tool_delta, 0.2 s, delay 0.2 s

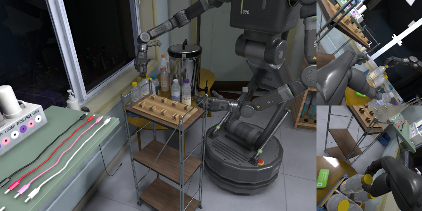R -118 542 1307, -1 100 1, -18 1 -98, 22, tips 15 28 124, 24 64 125, 7 65 126, -10 43 55, -22 42 50. L 219 571 1057, -50 -5 87, 86 7 50, 96, tips 15 10 124, 21 -103 125, 4 -104 126, -13 -104 122, -28 -103 103. Base. Camera 1278, -3 51 86, 100 6 0

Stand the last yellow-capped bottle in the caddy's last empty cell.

R500502543500500500485t504533487i497483494m498482492r500500500l501500500 L500500500500500500499t500501500i500500500m500501500r500501500l500499500
